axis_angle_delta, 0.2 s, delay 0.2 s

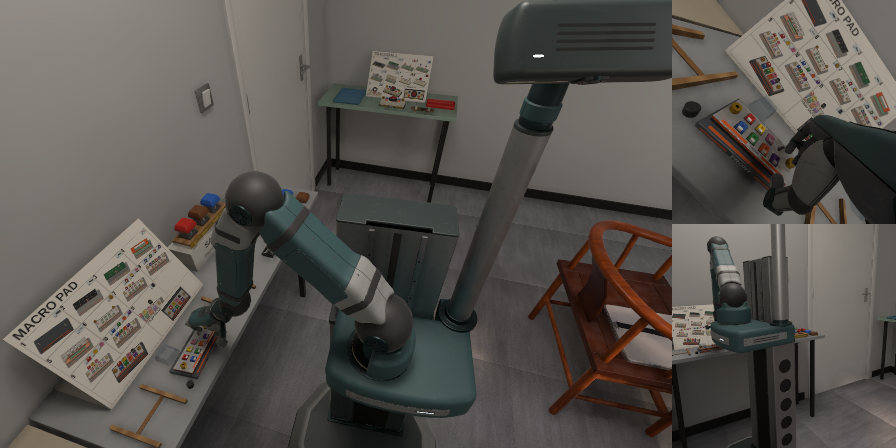R -13 -482 790, -10 -5 -99, -4 -100 5, 21, tips 17 23 109, 16 75 111, 7 43 74. Base. Camera 463 -22 1691, -74 -14 -65, -19 98 1

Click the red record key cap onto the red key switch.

position: 0.0 0.1 5.4; rotation: 0.93 0.16 0.33 0.1; gripper: 4.3; thumb: -0.3 -1.5 1.1; index: 0.0 1.3 0.9; middle: 0.0 0.1 -0.1
base: 0.0 0.0 0.0
